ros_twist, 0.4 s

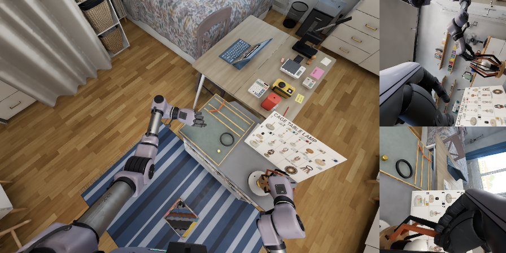R 244 -394 294, 12 -53 -84, 98 20 2, 0, tips 15 40 124, 21 54 125, 5 54 125, -12 43 55, -28 40 51. L 512 -38 317, 18 -83 -53, 55 53 -65, 8, tips 15 -30 125, 22 -63 126, 5 -43 74, -11 -40 66, -27 -38 59. Base. Head 5 69. Camera 216 5 1006, 36 3 -93, 9 -100 0

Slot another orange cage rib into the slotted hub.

right_twist: {linear: {x: -0.002, y: -0.007, z: -0.018}, angular: {x: 0.00, y: 0.00, z: 0.00}}
right_gripper: {position: 0.000}
right_thumb: {thumb_x: 0.000, thumb_y: 0.000, thumb_z: 0.000}
right_index: {index_x: 0.000, index_y: 0.000, index_z: 0.000}
right_middle: {middle_x: 0.000, middle_y: 0.000, middle_z: 0.000}
right_ring: {ring_x: 0.000, ring_y: 0.000, ring_z: 0.000}
right_little: {little_x: 0.000, little_y: 0.000, little_z: 0.000}
left_twist: {linear: {x: 0.000, y: 0.000, z: 0.000}, angular: {x: 0.00, y: 0.00, z: 0.00}}
left_gripper: {position: 0.008}
left_thumb: {thumb_x: 0.000, thumb_y: 0.000, thumb_z: 0.000}
left_index: {index_x: 0.000, index_y: 0.000, index_z: 0.000}
left_middle: {middle_x: 0.000, middle_y: 0.000, middle_z: 0.000}
left_ring: {ring_x: 0.000, ring_y: 0.000, ring_z: 0.000}
left_little: {little_x: 0.000, little_y: 0.000, little_z: 0.000}
cmd_vel: {linear: {x: 0.000, y: 0.000}, angular: {z: 0.000}}
head: {pan: 0.00, tilt: 0.00}
